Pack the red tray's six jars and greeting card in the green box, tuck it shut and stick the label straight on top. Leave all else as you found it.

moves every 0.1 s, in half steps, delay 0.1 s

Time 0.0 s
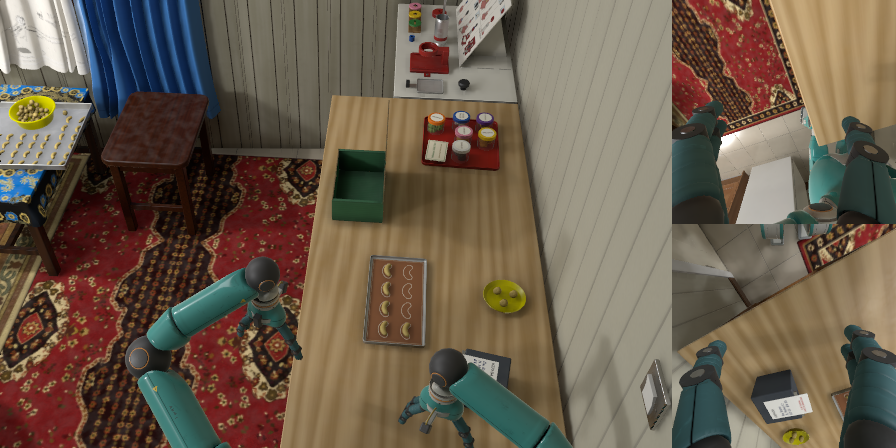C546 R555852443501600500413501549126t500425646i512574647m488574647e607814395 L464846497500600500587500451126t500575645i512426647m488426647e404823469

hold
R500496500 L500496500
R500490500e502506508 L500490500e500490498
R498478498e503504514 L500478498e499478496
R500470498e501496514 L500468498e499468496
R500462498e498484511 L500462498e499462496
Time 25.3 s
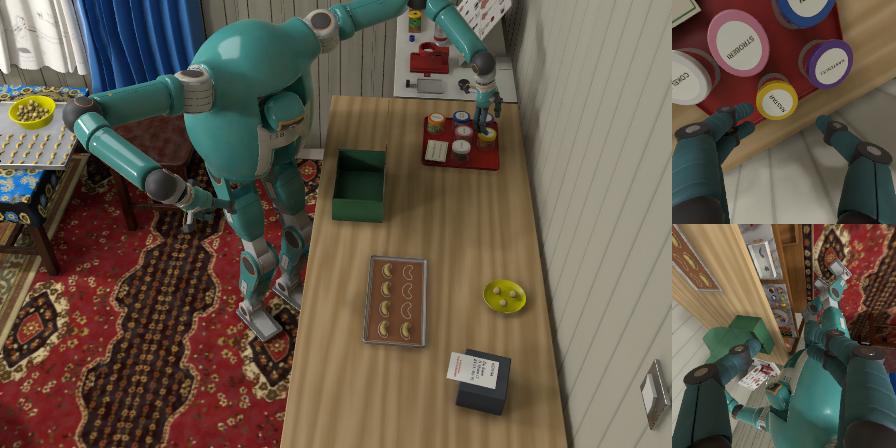C546 R427829585542579544409535524052t500465646i512534647m488534647e348772609 L624867723523597503562483576072t500546646i512457647m488457647e564781773

L499538497
L499548497
L498548499
L500538500501502498500
L502526501
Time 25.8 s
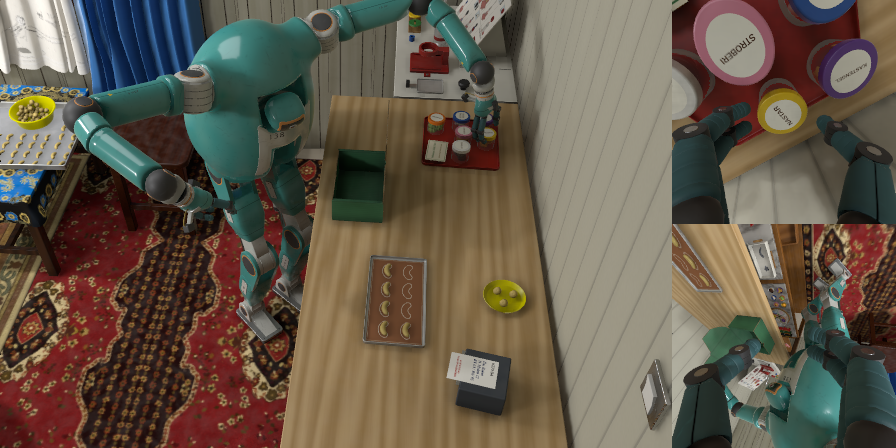C546 R427829585542579544409535524052t500465646i512534647m488534647e348772609 L624877723523597503562483576073t500546646i512456647m488456647e566786770

L500514500500500500500
hold
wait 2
Lt500497500i500505500m500505500
hold
Lt500496500i500505500m500505500
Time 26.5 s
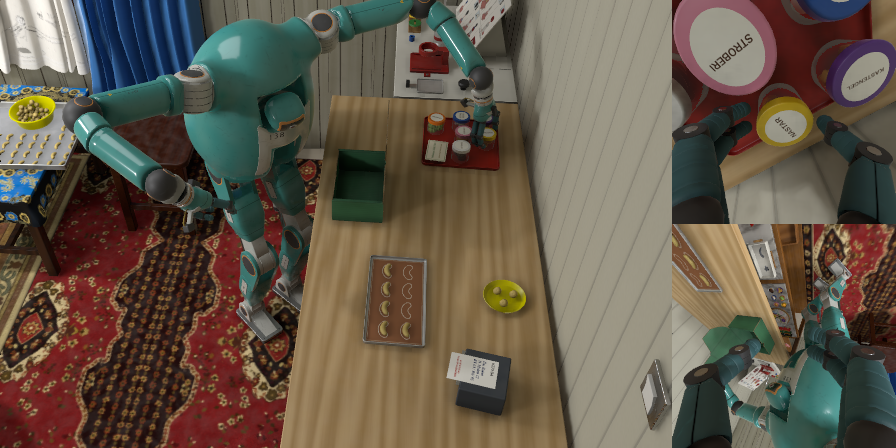C546 R427829585542579544409535524052t500465646i512534647m488534647e348772609 L624879723523597503563483576070t500545646i512457647m488457647e566787769

Lt500496500i500505500m500505500
Lt500496500i500505500m500505500
Lt500495500i500505500m500505500
Lt500495500i500505500m500505500
Lt500495500i500505500m500505500
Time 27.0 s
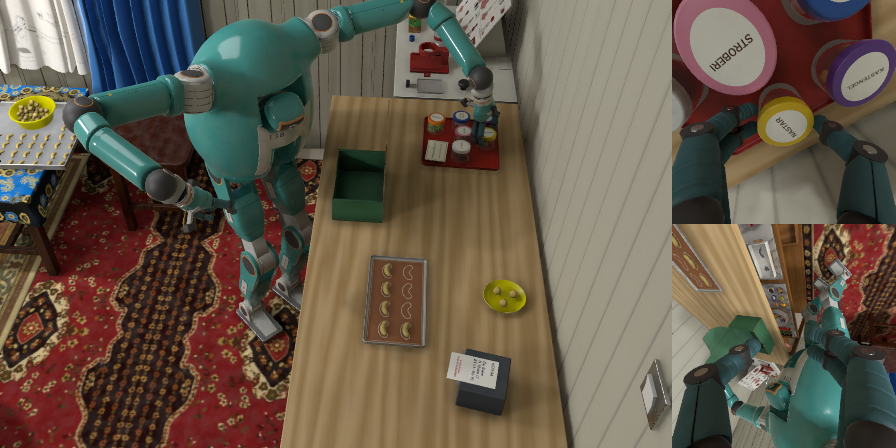C546 R427829585542579544409535524052t500465646i512534647m488534647e348772609 L624879723523597503563483576057t500538646i512464647m488465647e566787769

Lt500500499i500501500m500505500
Lm500505500
Lt500498500i500501500m500501500
Lt500493499i500504499m500502499
Lt500488499i500507499m500504499
Lt500488498i500508499m500507499
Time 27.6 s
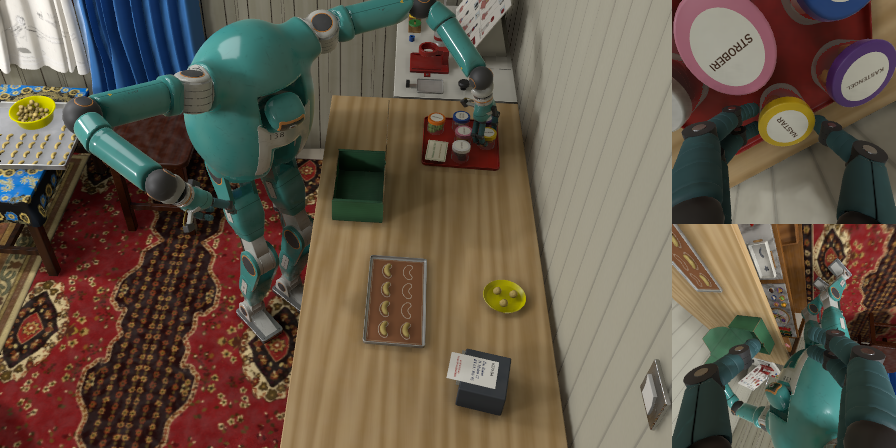C546 R427829585542579544409535524052t500465646i512534647m488534647e348772609 L624879723523597503563483576054t500537646i512465647m488468647e566787769

L500492500i500508499m500508499
L500480500i500509498
L500458500
L498434499
L501418498
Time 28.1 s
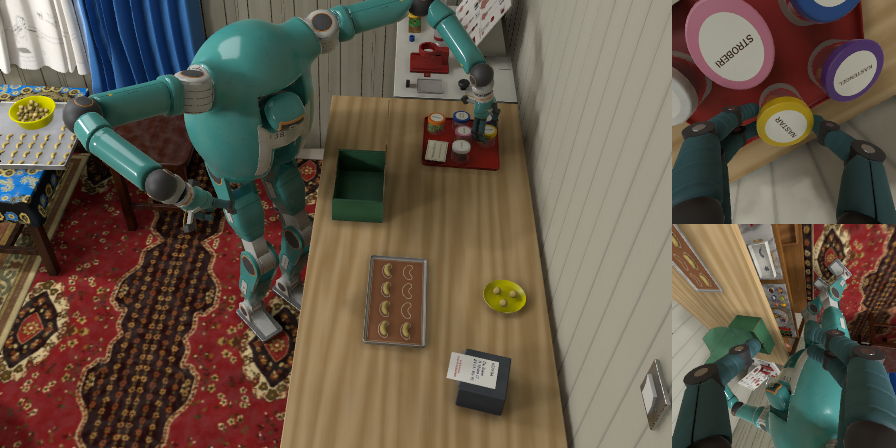C546 R427829585542579544409535524052t500465646i512534647m488534647e348772609 L624873723523597504563483576052t500536645i512466646m488468647e565783772

L501414498
L500426500
L500448500
L500470500
L500488500
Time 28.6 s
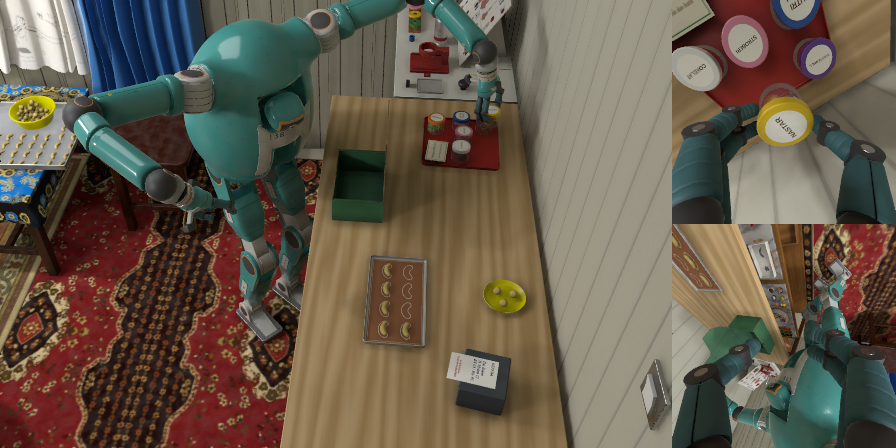C546 R427829585542579544409535524052t500465646i512534647m488534647e348772609 L624855723523597503563483576052t500536645i512466646m488468647e562778775

hold
hold
B498501505
B492503518
B485506537
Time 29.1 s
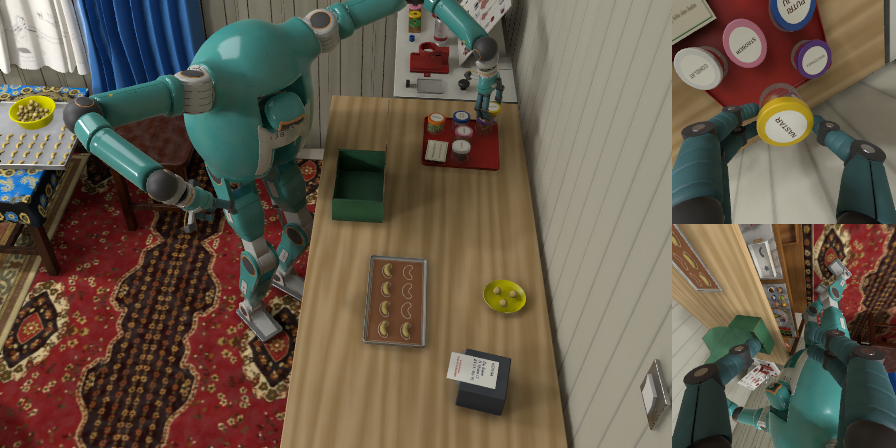C546 R430829585541579545409535522052t500465646i512534647m488534647e350772608 L623854727523597504561482577052t500536645i512466646m488468647e561778779

B479508552
R498496506500500500500 B475509559
B475509557
B480507548
R500502497 B487505532
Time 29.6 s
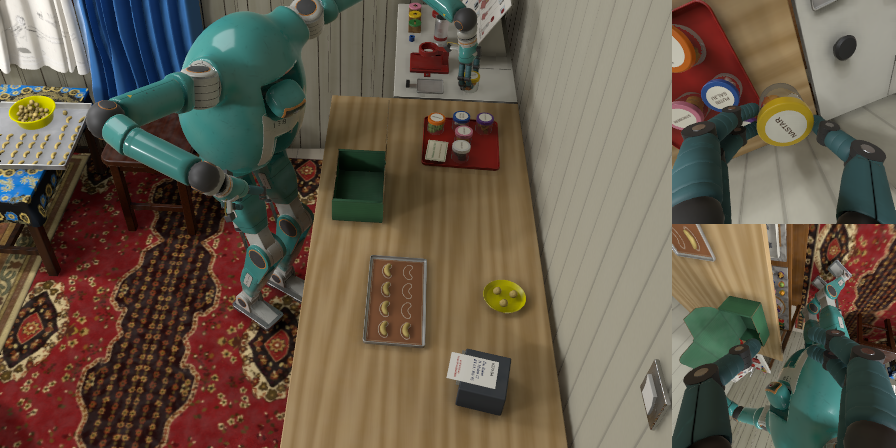C546 R448829598532579552406535504052t500465646i512534647m488534647e366772603 L611854775522597508545483588052t500536645i512466646m488468647e539778813

B495502513
hold
hold
hold
hold
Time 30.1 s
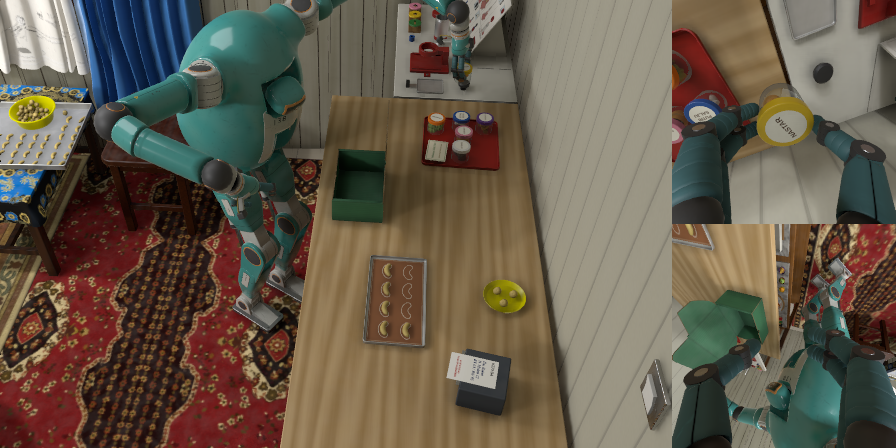C546 R451829599530579553406535502052t500465646i512534647m488534647e368772603 L609854779521597509543482589052t500536645i512466646m488468647e537778816

hold
hold
hold
L489500492
L472500480
L445498459503506503500
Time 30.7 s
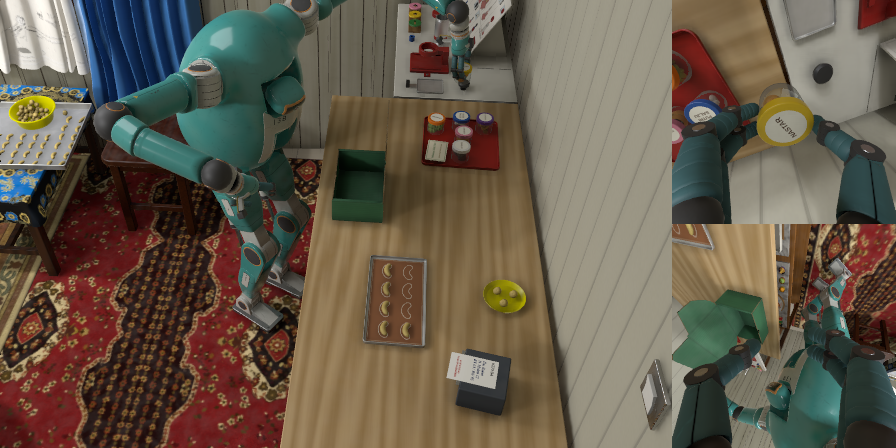C546 R451829599530579553406535502052t500465646i512534647m488534647e368772603 L608854779521597509543482589052t500536645i512466646m488468647e536778816

L420498441506514506500
L406500427504516507500
L399500423504516507500
L396500423504514507500
L396500423504514507500
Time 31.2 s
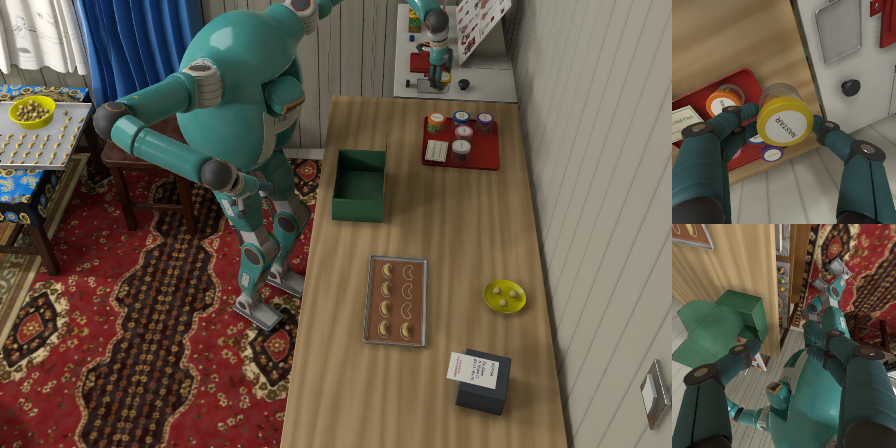C546 R451829599530579553406535502052t500465646i512534647m488534647e368772603 L584854762518598511554481582052t500536645i512466646m488468647e536777817

L396500423506514508500e524496467
L396500423506514508500e531498455
L395500422504516507500e535500442
L395500422504516507500
L396500423504514507500
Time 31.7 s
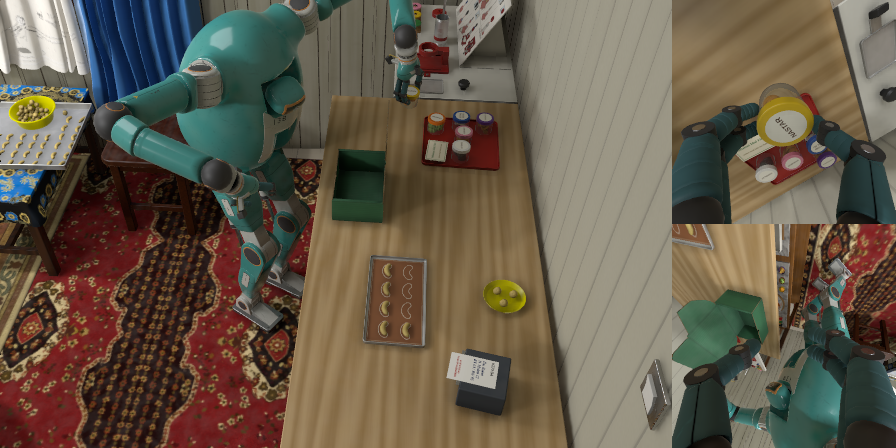C546 R451829599530579553406535502052t500465646i512534647m488534647e368772603 L556854741515598513566480573052t500536645i512466646m488468647e544777804

L396500423504514507500
L398500422506514508500
L402500417504516507500e530506375
L419500406499516501500e520502371
L438500392490516496500i500509499m500509498e508504375
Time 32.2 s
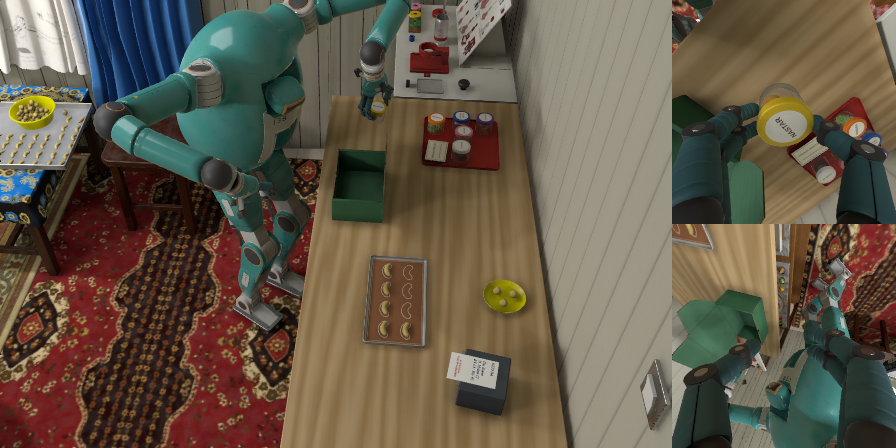C546 R451829599530579553406535502052t500465646i512534647m488534647e368772603 L528854720512598516576481562052t500536645i512466646m488468647e553779773

L464500380483514492500e499508390
L486502377479512487500e492508402
L499510384480498489500
L508512395484484490500
L511510429491480494500
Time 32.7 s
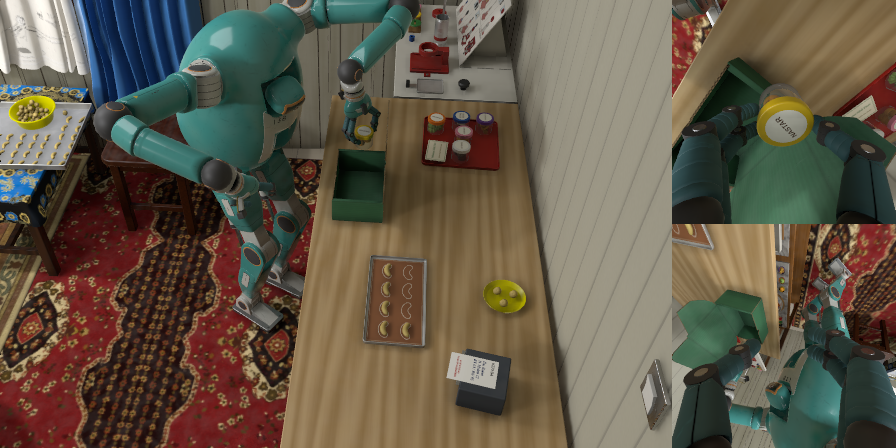C546 R451829599530579553406535502052t500465646i512534647m488534647e368772603 L522855689521598501578482560052t500536645i512466647m488468647e551782747

L505510463497484497500e501574476
L506508486499486499500e507616499
Le504582504
hold
hold
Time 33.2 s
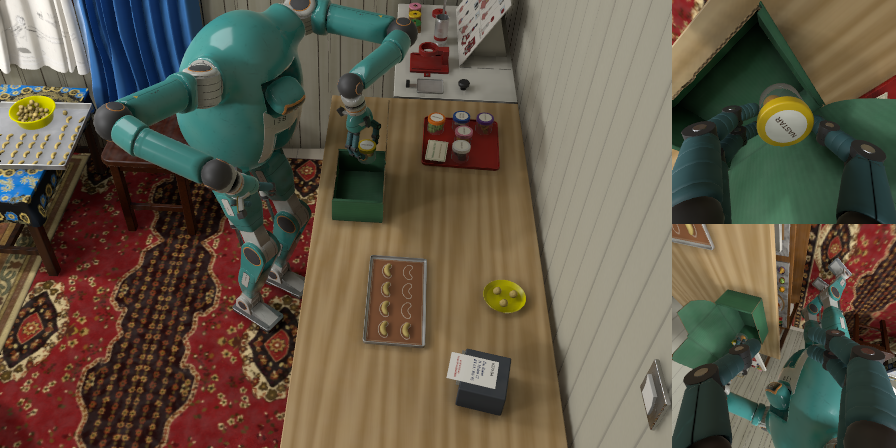C546 R451829599530579553406535502052t500465646i512534647m488534647e368772603 L524857681523597501570483570052t500536645i512466647m488468647e551798744

L499500501500500500500
hold
hold
L508514497
L516532496
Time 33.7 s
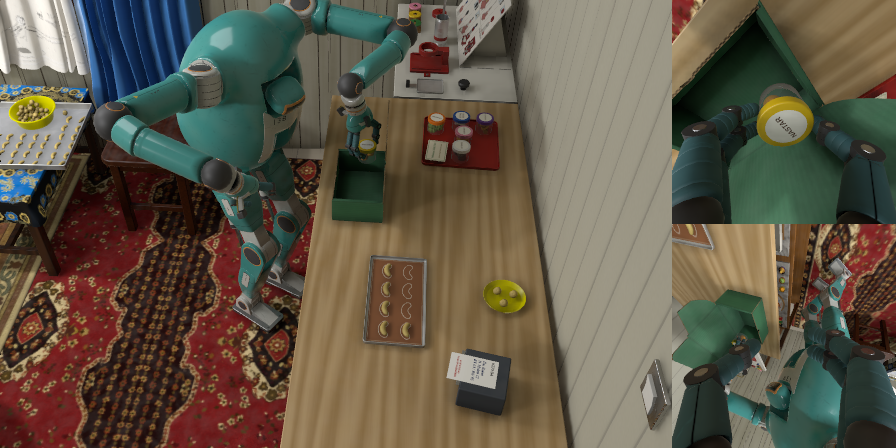C546 R451829599530579553406535502052t500465646i512534647m488534647e368772603 L524857681523597501570483570052t500536645i512466647m488468647e551799744

L517554497
L516566498
L510566499
L506560500
L504552501
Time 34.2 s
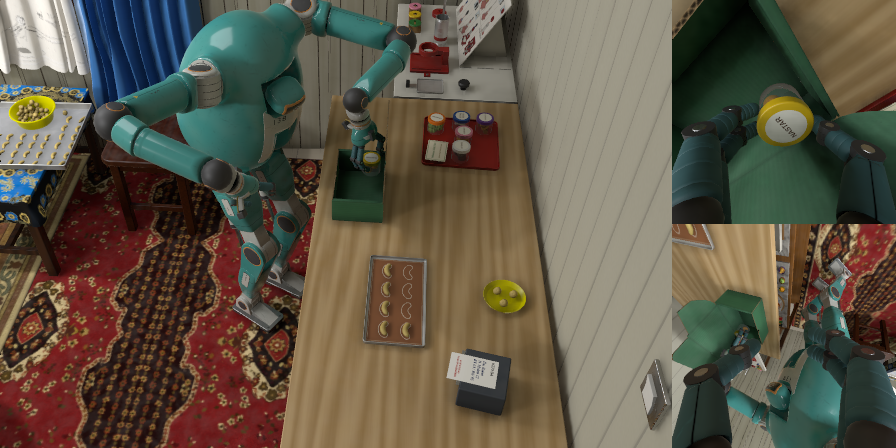C546 R451829599530579553406535502052t500465646i512534647m488534647e368772603 L528872680523597502570483570052t500536645i512466647m488468647e550808745

L506540500
L504526499
L501514499
hold
L499506501
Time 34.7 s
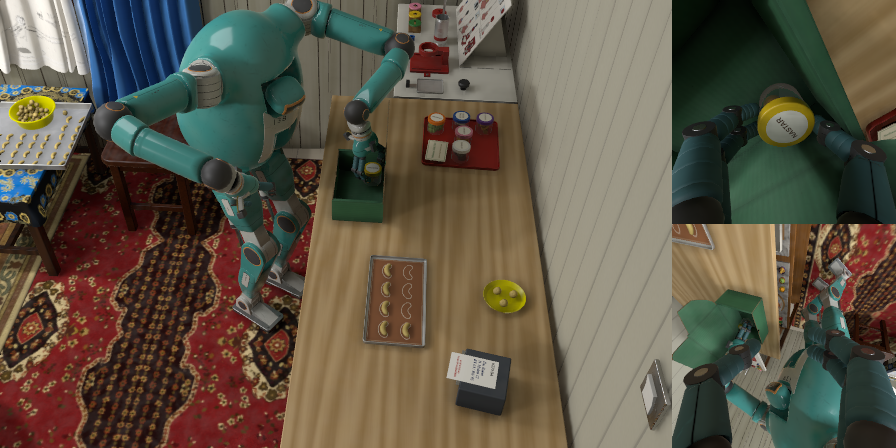C546 R450829599530579553406535502052t500465646i512534647m488534647e368772603 L529880680523597501570483570052t500537645i512466646m488469646e550811745

hold
hold
L500500500500500500500
hold
hold
hold
L500500500
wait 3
Lt500492499i500505499m500505499
Lt500498500i500502500m500501500
Lt500501500i500499500m500499500
Lt500502500i500498500m500498500
Lt500502500i500497500m500497500
Lm500498500
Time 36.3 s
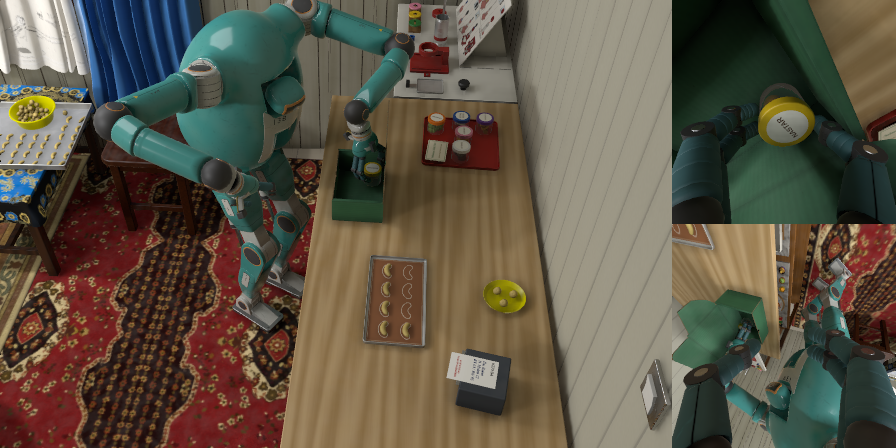C546 R451829599530579553406535502052t500465646i512534647m488534647e368772603 L528879680523597501570483570057t500539645i512464646m488467646e550811745

L500496500
L501484501t500501500
L500462503m500499500
L492428509500506500500t500499500m500497500
L483402520501516501500
L473400547504526504500
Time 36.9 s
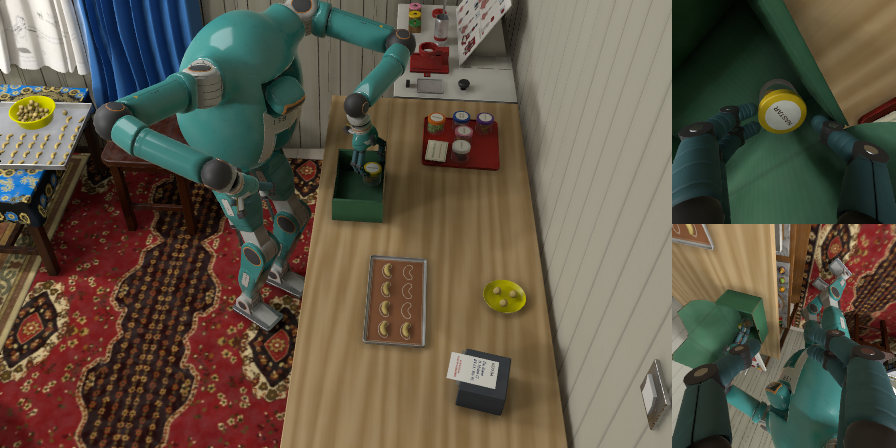C546 R451829599530579553406535502052t500465646i512534647m488534647e368772603 L527868681523597500572483567059t500539646i512463646m488465646e551804747

L469418577509530506500m500498500
L480452606516518510500
L495482624521502515500e512476593
L514498631520494517500e507482616
L535502624516492515500e497482632
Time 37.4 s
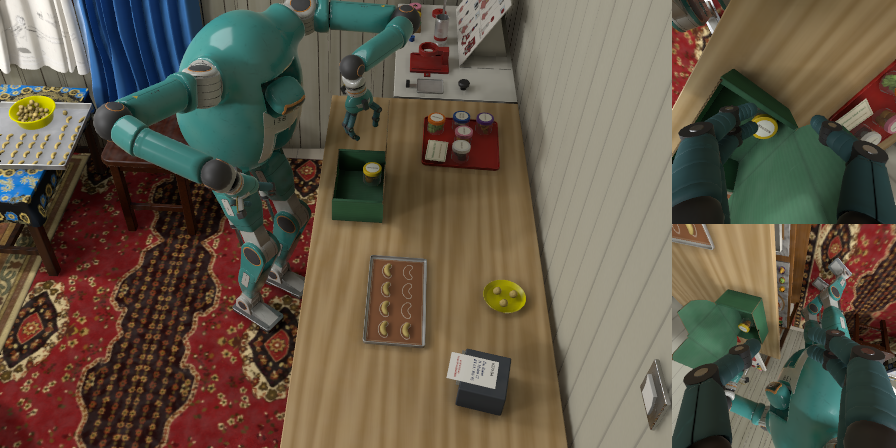C546 R451829599530579553406535502052t500465646i512534647m488534647e368772603 L523853707515599508582483554059t500539646i512463646m488463646e555794769

L570502600509492511500
L602500573499494504500
L622502550493494496500
L629502534490494490500
L630500527490494487500
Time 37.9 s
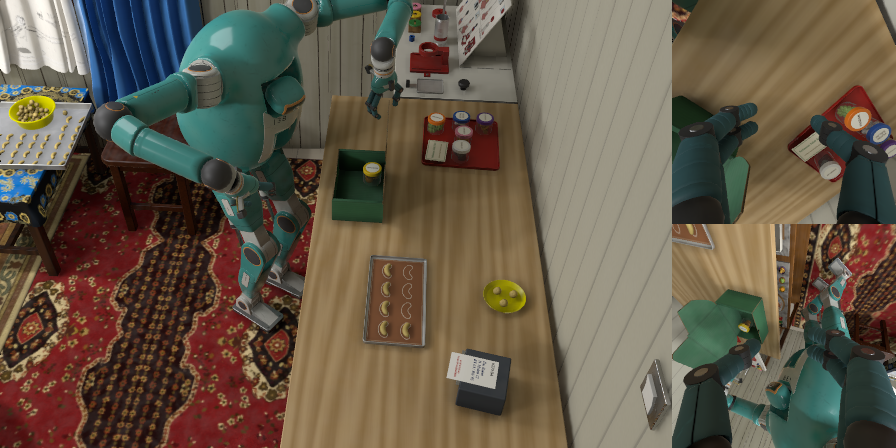C546 R451829599530579553406535502052t500465646i512534647m488534647e368772603 L547854728510599510579486559059t500539646i512463646m488463646e549790798

L630500527489494486500
L630500530489494486500
L630500530489496486500
L630502527489496486500e494498511
L629506526490494487500e500502500
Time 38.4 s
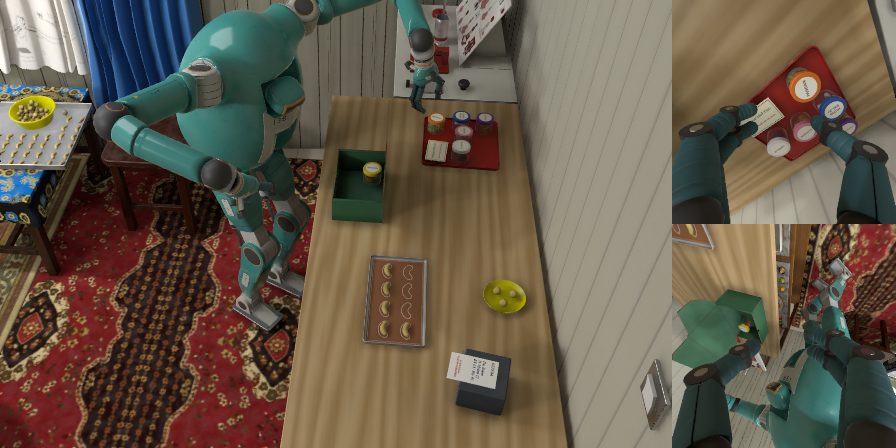C546 R451829599530579553406535502052t500465646i512534647m488534647e368773603 L582854735521598500575484565059t500539646i512463646m488463646e545789806

L626518526491494489500
L625532525494494492500
L619550525497494494500
L609554520499496496500
L581546515500496497500
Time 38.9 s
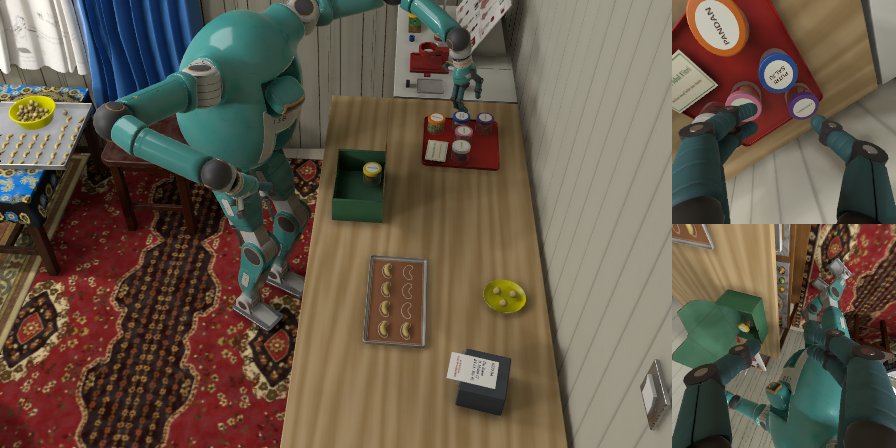C546 R451829599530579553406535502052t500465646i512534647m488534647e368772603 L616861742527596496570483570059t500539646i512463646m488463646e549797798

L551532508
L524516501
hold
hold
hold
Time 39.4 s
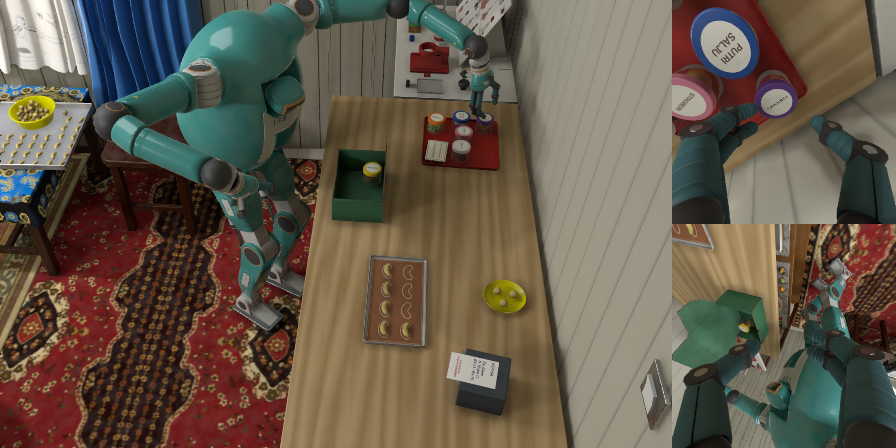C546 R451829599530579553406535502052t500465646i512534647m488534647e368772603 L625867744528596496569483571059t500539646i512463646m488463646e551800793

L499504499t500501500i500499500m500499500
L499518496t500507500i500492500m500493500
L499536493
L500546494i500494500
L499546496
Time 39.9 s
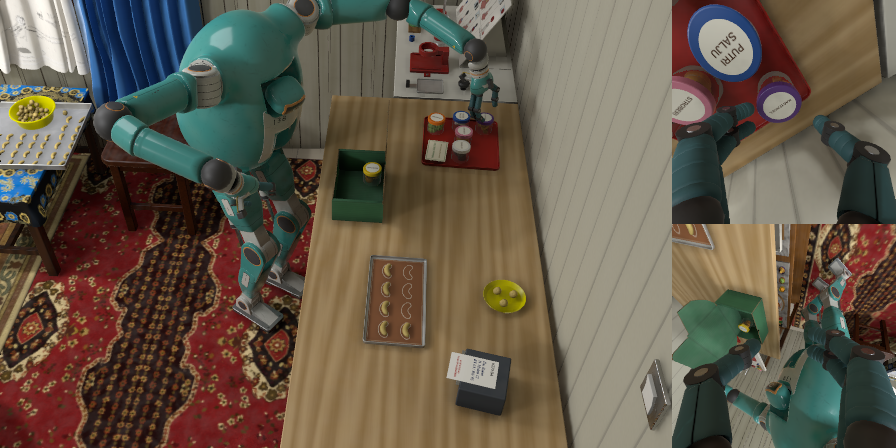C546 R451829599530579553406535502052t500465646i512534647m488534647e368772603 L625872743528596496569483571070t500544646i512457647m488457646e551803791

L499536499499500499500
L500526500
hold
L500504500
hold
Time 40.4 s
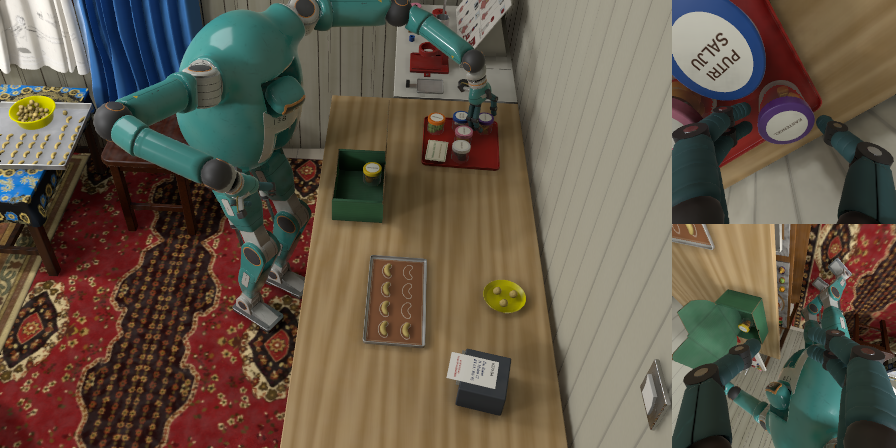C546 R451829599530579553406535502052t500465646i512534647m488534647e368772603 L625879743529596496568483571072t500545646i512456646m488456646e551806791

hold
Lt500495500i500505500m500505500
hold
Lt500495500i500505500m500505500
Lt500495500i500505500m500505500
Lt500495500i500505500m500505500
Lt500495500i500505500m500505500
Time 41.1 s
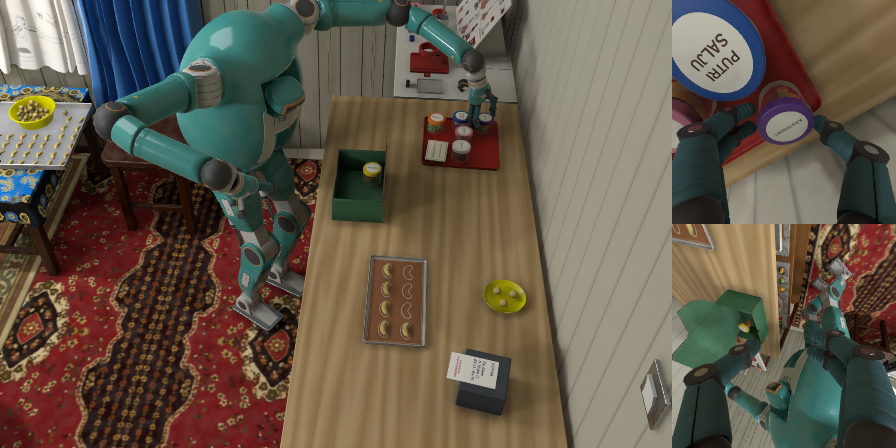C546 R451829599530579553406535502052t500465646i512534647m488534647e368772603 L625879743529596496568483571061t500539646i512462646m488462646e551806791

Lt500495500i500505500m500505500
Lt500500499i500501500m500505500
Lt500501500m500505500
Lm500504500
Lm500505500
Lt500495500i500503500m500501500
Lt500491498i500506499m500503499
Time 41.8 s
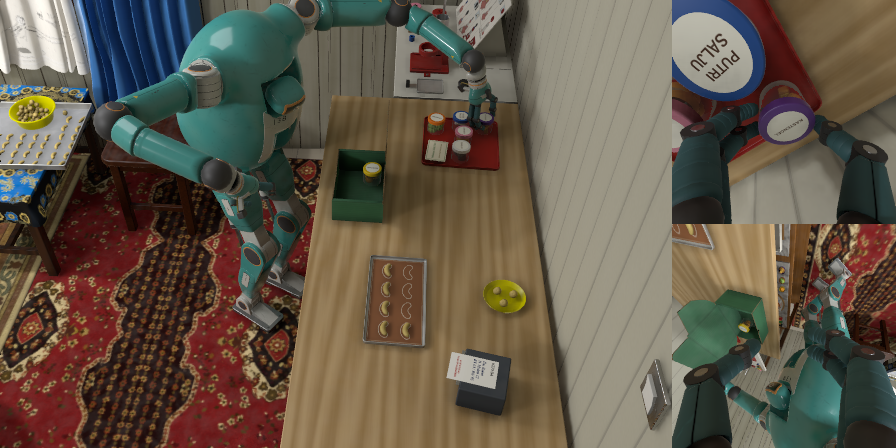C546 R451829599530579553406535502052t500465646i512534647m488534647e368772603 L625879743529596496568483571055t500539646i512465647m488469647e551806791

Lt500488498i500508499m500505499
L500492500m500507499
L500478500t500490499i500509499m500508499
L501454499
L501430499
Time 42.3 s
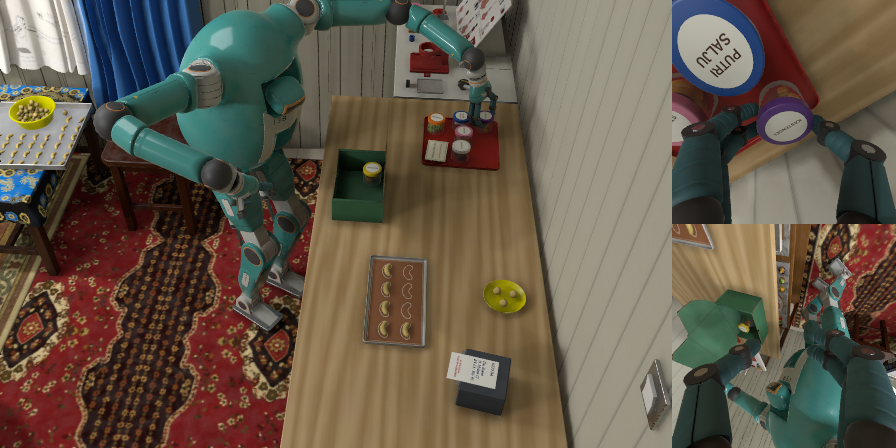C546 R451829599530579553406535502052t500465646i512534647m488534647e368772603 L625874743529596496568483571052t500536645i512465647m488469647e551804791

L496414499t500490498
L486410497
L460424492503500503500
L426448484504502507500
L397472477507504510500
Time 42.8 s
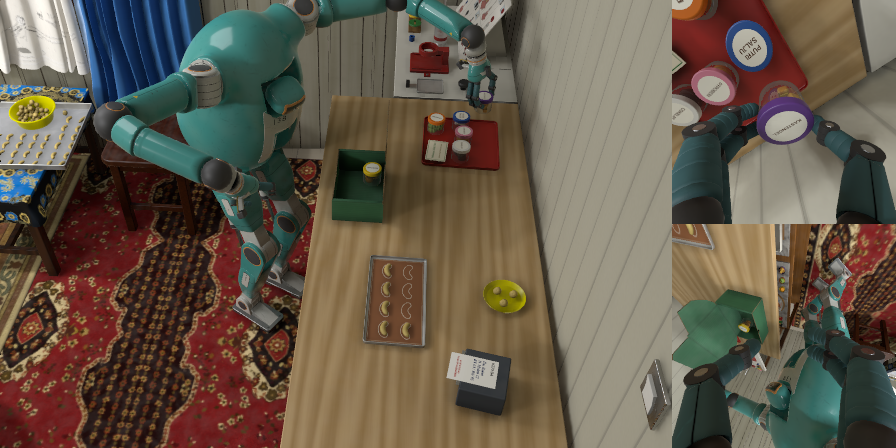C546 R451829599530579553406535502052t500465646i512534647m488534647e368772603 L616854741527596497569483570051t500536645i512465647m488469647e549794797

L380488474507506510500e486472531
L370498473507506510500
L368502474509504511500
L370500473509504511500
L371500471509504511500
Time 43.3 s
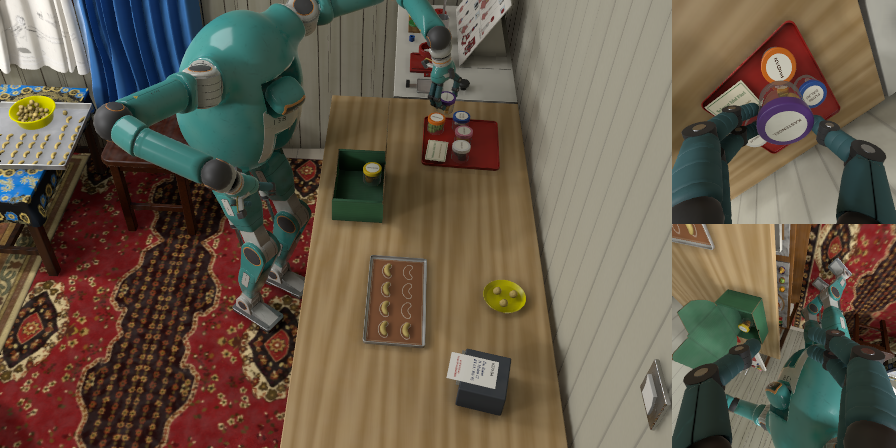C546 R451829599530579553406535502052t500465646i512534647m488534647e368773603 L583853734519598503574483565051t500536645i512465647m488469647e546789803

L368500471509504511500
L368502471507506513500
L368502471507506513500
L368500468509504511500e519504452
L370500464509504508500
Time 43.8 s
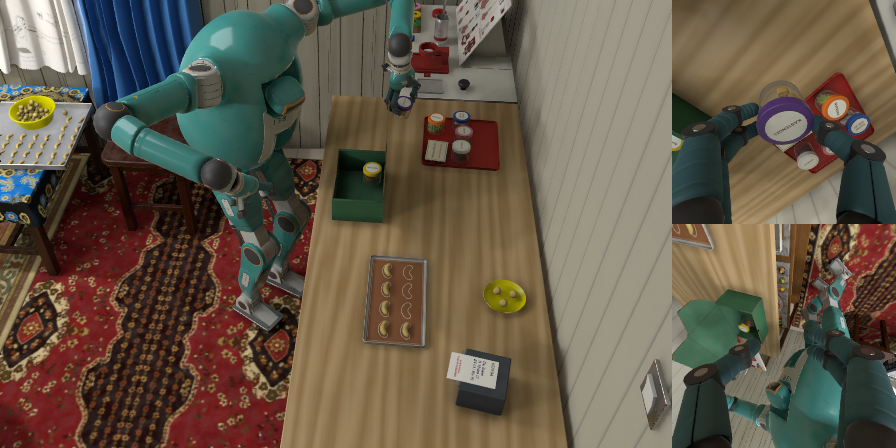C546 R451829599530579553406535502052t500465646i512534647m488534647e368773603 L547853728511599510578485561051t500536645i512465647m488469647e549790796

L375500456506506506500
L392502436504506501500
L422500406500506492500
L450500383493506487500
L474500373484504487500e495506377
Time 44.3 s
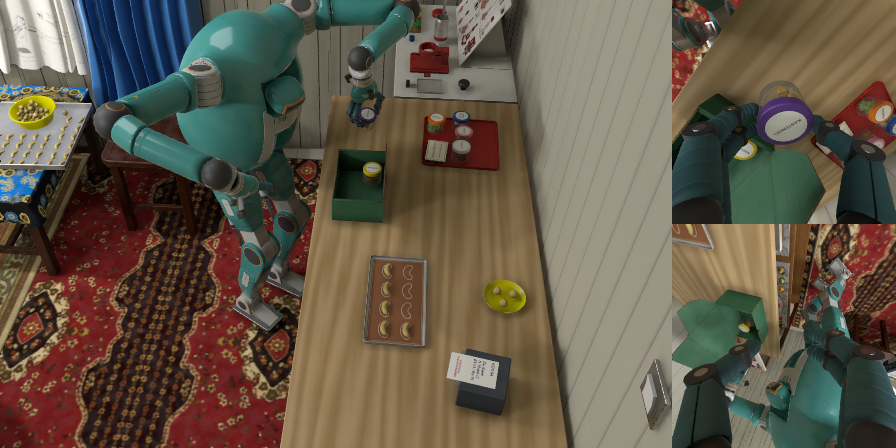C546 R451829599530579553406535502052t500465646i512534647m488534647e368772603 L523853707516598511581481556051t500536645i512465647m488469647e554795764

L488500370479504487500
L493502370479506487500
L499504373480498489500
L506510377483484489500
L513514401486476492500
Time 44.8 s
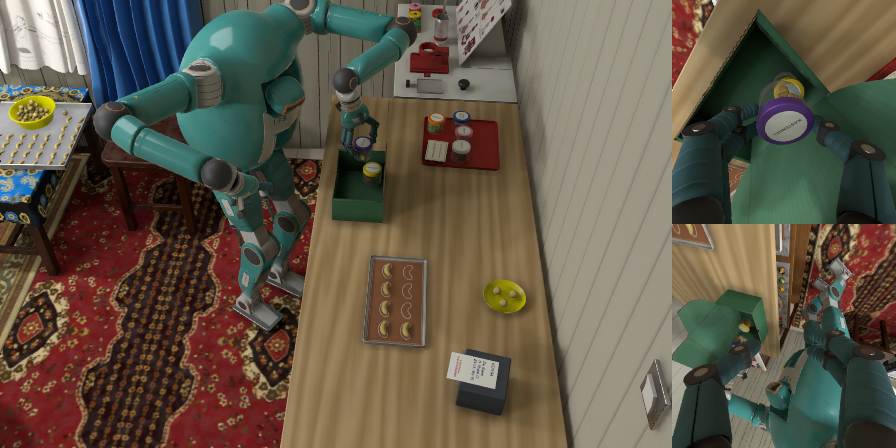C546 R451829599530579553406535502052t500465646i512534647m488534647e368772603 L521854673526596495577482561051t500536645i512465647m488469647e549797737

L515514442493474496500
L514510474496480499500
hold
L503500500500498500500
hold
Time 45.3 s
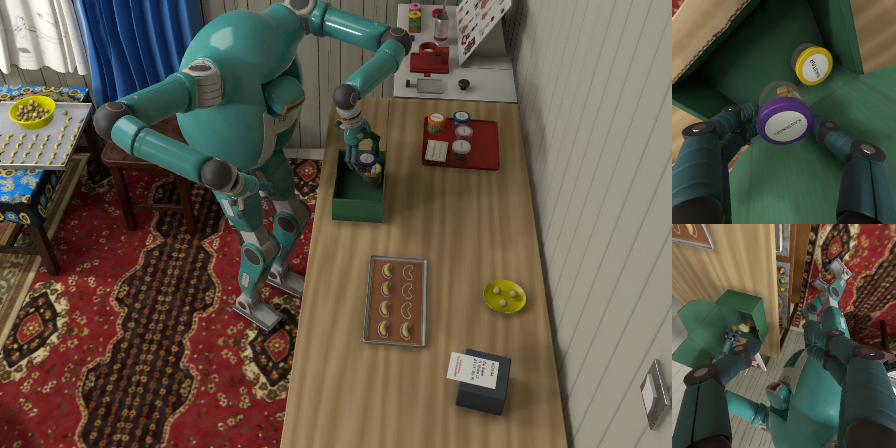C546 R451829599530579553406535502052t500465646i512534647m488534647e368772603 L523856665529596496567483572051t500536645i512465647m488469647e546799731

L500500500
hold
hold
L506516500
L513534498499502499500
L514556497
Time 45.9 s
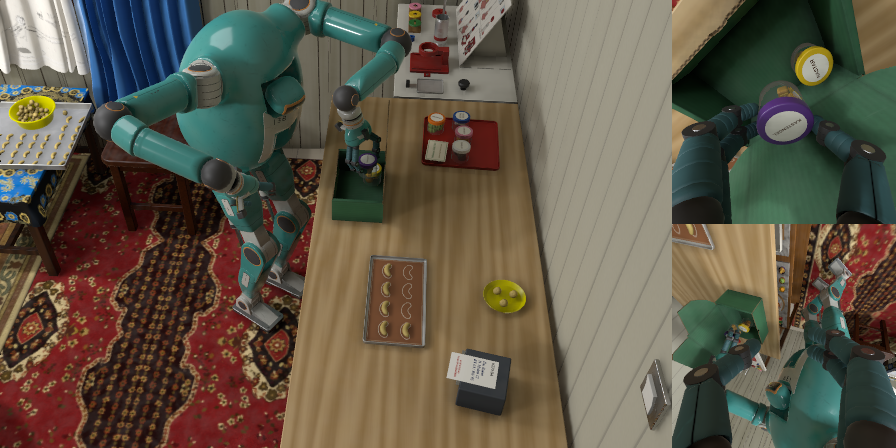C546 R450829599530579553406535502052t500465646i512534647m488534647e368772603 L525859665529596496568483572051t500536645i512465647m488469647e546801732

L514568497
L508570500
L504562501e497528500
L503552500
L504540499
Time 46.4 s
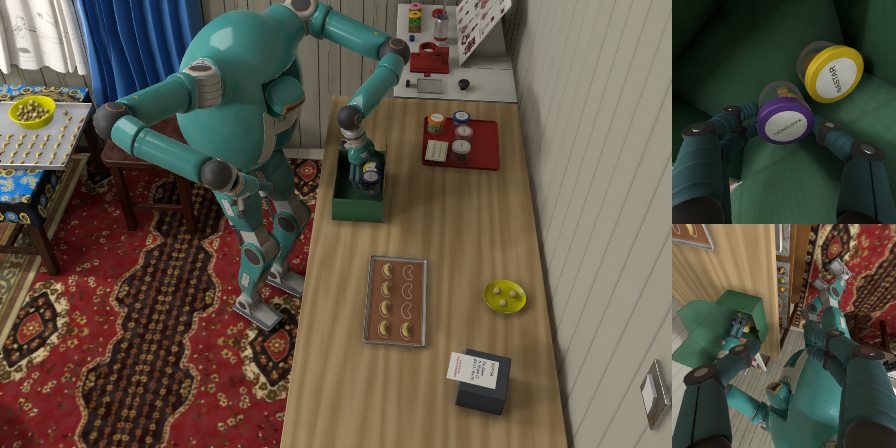C546 R451829599530579553406535502052t500465646i512534647m488534647e368773603 L527876664529596496568483572051t500536645i512465647m488469647e545809732

L504524499
L501514501
hold
L499506501
hold
hold
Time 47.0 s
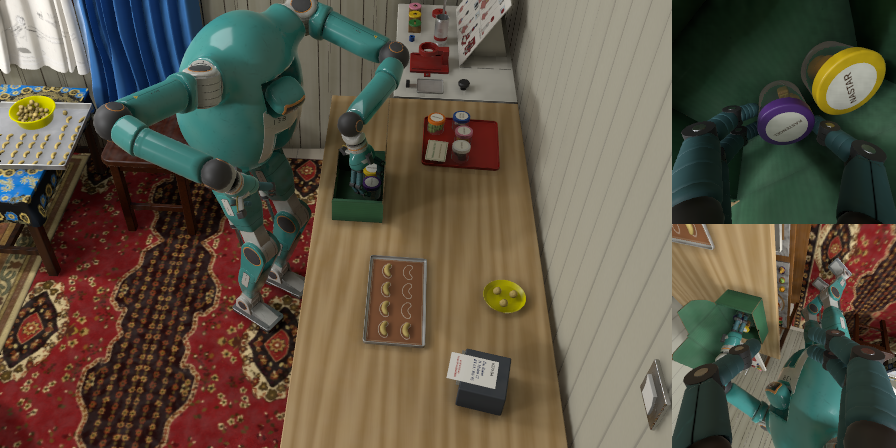C546 R451829599530579553406535502052t500465646i512534647m488534647e368773603 L527880664529596495568483572051t500536645i512466646m488470646e545811732

L500500500500500500500
hold
hold
hold
L500500500500500500500
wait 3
Li500508499
Lt500495499i500504499m500503499
Lt500501500i500499500m500499500
Lt500502500i500498500m500498500
Lt500503500i500497500m500497500
hold
hold
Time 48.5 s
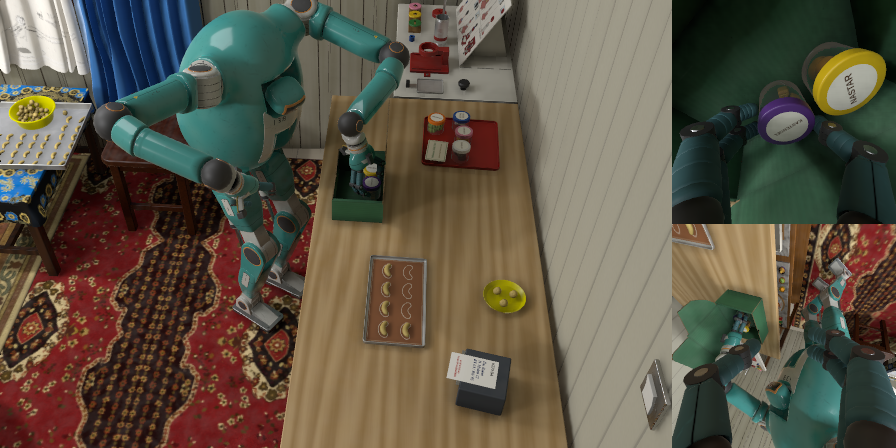C546 R451829599530579553406535502052t500465646i512534647m488534647e368773603 L527879664529596495568484572058t500539645i512463646m488467646e545811732

L500490500t500499500m500496500
L501476501503500500500t500499500
L497448506503504500500
L490416510500510500500
L480400528500520500500
L471404555501532501500
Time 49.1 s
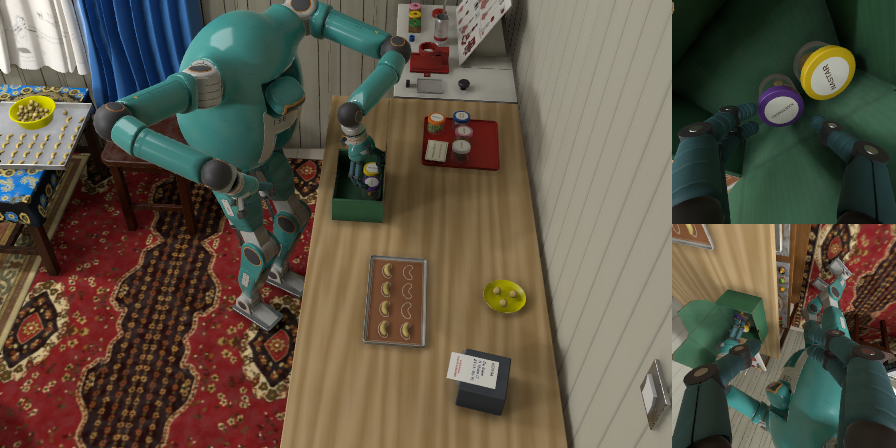C546 R451829599530579553406535502052t500465646i512534647m488534647e368773603 L526866666529596494571483568059t500539645i512463646m488464646e547802735

L475432585510532507500
L490466610518522513500
L501490624523512517500e523482590
L502498629524508518500
L505500629526508517500
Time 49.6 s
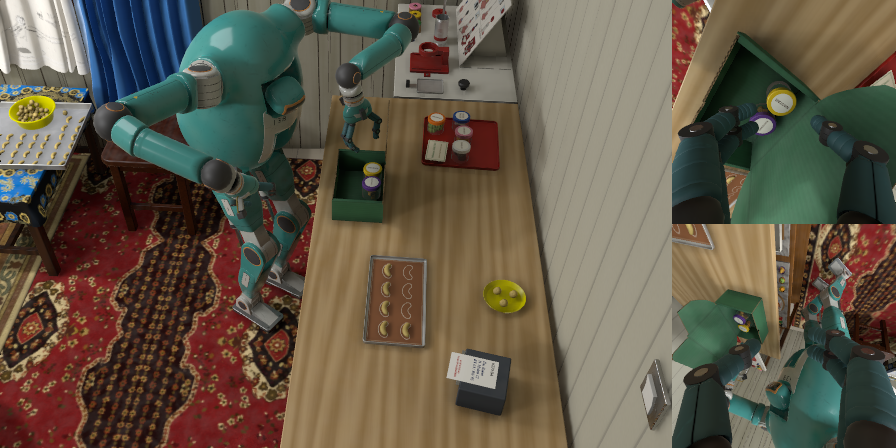C546 R451829599530579553406535502052t500465646i512534647m488534647e368773603 L522853692519598500585483549059t500539645i512463646m488463646e554794757

L512502627526510517500
L536502617520510514500
L567502603510508510500
L594500573504508504500
L613500539504508501500
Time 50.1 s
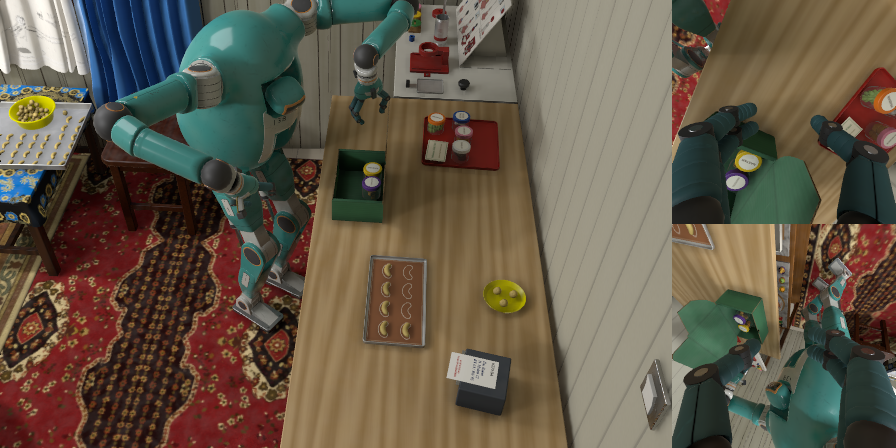C546 R451829599530579553406535502052t500465646i512534647m488534647e368773603 L532853723509599514591487539059t500539645i512463646m488463646e552791788

L626502515508510500500
L630502502510510499500e501494499
L632502498508510497500
L630502496507510496500
L627510496508510497500
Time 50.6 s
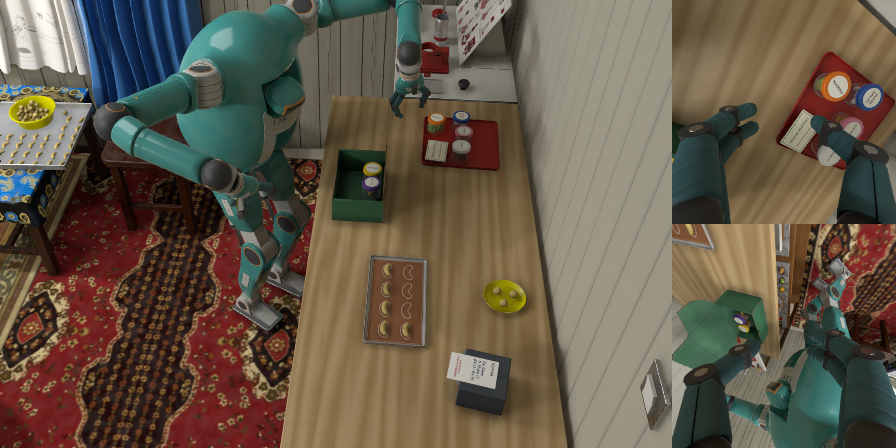C546 R451829599530579553406535502052t500465646i512534647m488534647e368773603 L566854726510598519594485530059t500539645i512463646m488463646e552791788

L626524495510510499500
L623538495511510500500
L617548495514510500500
L595546495511508500500
L566534495507506499500
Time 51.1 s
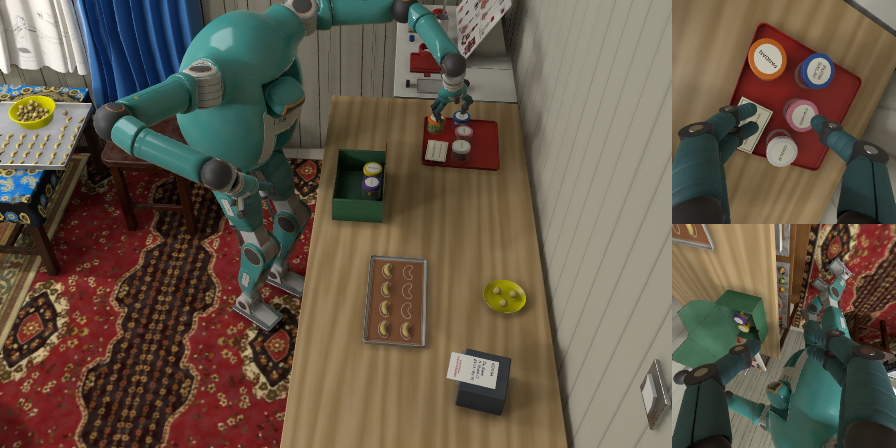C546 R451829599530579553406535502052t500465646i512534647m488534647e368773603 L598862725510595528596484521059t500539645i512463646m488463646e555798771

L538520495504504499500
hold
hold
hold
hold
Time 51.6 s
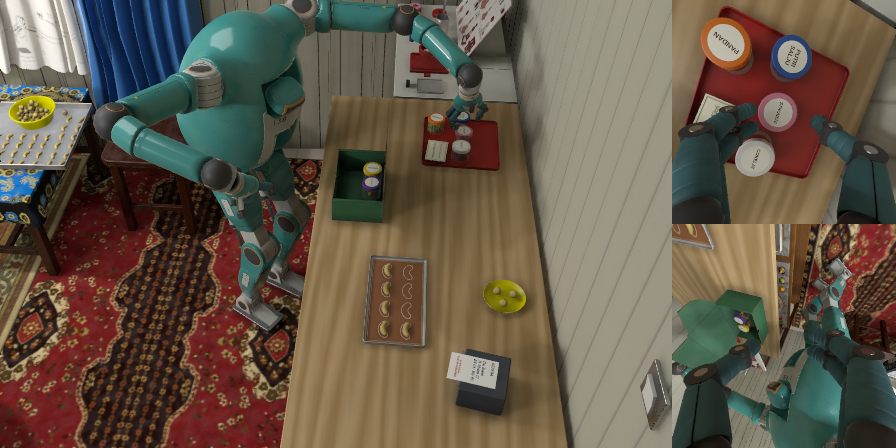C546 R451829599530579553406535502052t500465646i512534647m488534647e368773603 L605866725511595531597483518059t500539645i512463646m488463646e555800767

L500520500t500505500i500495500m500494500
L500540500t500507500i500493500m500492500
L499554499
L499550499
L499542499
